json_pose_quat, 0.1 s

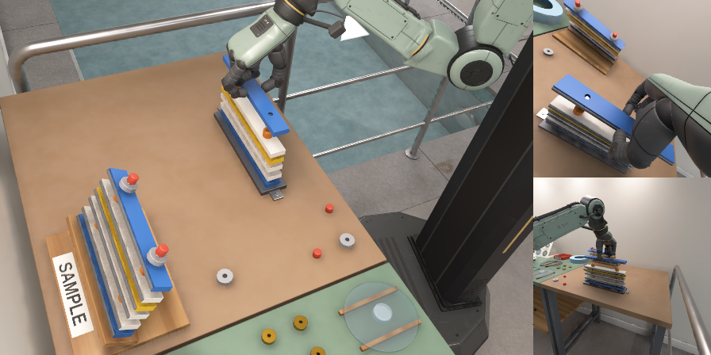R 541 -75 159, 0 0 -100, 97 24 0, 16, tips 22 31 129, 23 80 130, 8 53 76, -14 51 68. Base. Camera 733 692 812, -20 -63 -75, -98 20 9
{"arm": {"position": [0.541, -0.075, 0.159], "rotation": [0.000, -0.618, -0.786, 0.002], "gripper": 0.016, "thumb": [0.022, 0.031, 0.129], "index": [0.023, 0.080, 0.130], "middle": [0.008, 0.053, 0.076], "ring": [-0.014, 0.051, 0.068]}, "base": [0.000, 0.000, 0.000]}

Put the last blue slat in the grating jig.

{"arm": {"position": [0.541, -0.075, 0.158], "gripper": 0.001, "thumb": [0.023, 0.036, 0.127], "index": [0.024, 0.075, 0.128]}}
